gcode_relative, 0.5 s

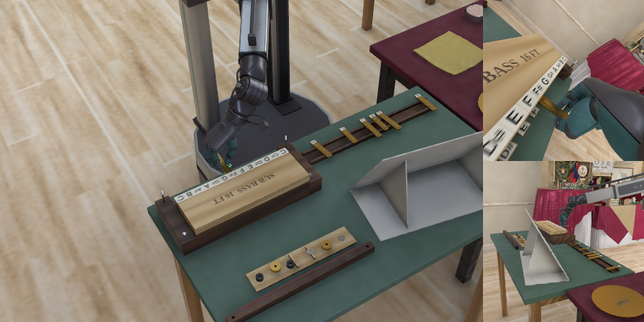R 589 -456 74, -1 -2 -100, 1 -100 2, 13, tips 14 34 122, 23 62 123, 6 62 123, -8 29 64, -17 31 57. Base. Camera 1743 -938 1334, -64 30 -71, 48 87 -7

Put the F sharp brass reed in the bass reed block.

G91 G1 X12.0 Y-0.2 Z-0.3 A0.0 B0.0 C0.0 S0.3
